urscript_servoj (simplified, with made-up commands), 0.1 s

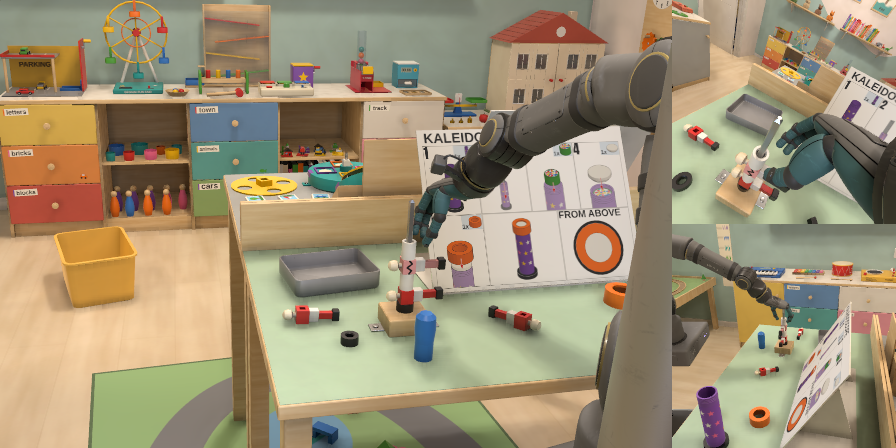R joints 48 18 40 105 11 23 -1, 550 -36 158, 8 34 -94, 97 -24 0, 31, tips 13 18 105, 18 61 106, 3 61 105. Torso joints 441. Base. Camera -361 519 547, 86 -38 -34, -40 -92 3
servoj([0.8335, 0.3151, 0.6988, 1.8294, 0.1837, 0.4056, -0.0153])
rq_move(157)
set_thumb([0.013, 0.018, 0.105])
set_index([0.018, 0.061, 0.106])
set_middle([0.003, 0.061, 0.105])
set_torso([0.441])
set_base([0.000, 0.000, 0.0000])

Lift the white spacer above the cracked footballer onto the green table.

servoj([0.7519, 0.3349, 0.6579, 1.8554, 0.1422, 0.3466, 0.0485])
rq_move(194)
set_thumb([0.013, 0.024, 0.105])
set_index([0.018, 0.054, 0.106])
set_middle([0.003, 0.056, 0.105])
set_base([0.000, 0.000, -0.0001])
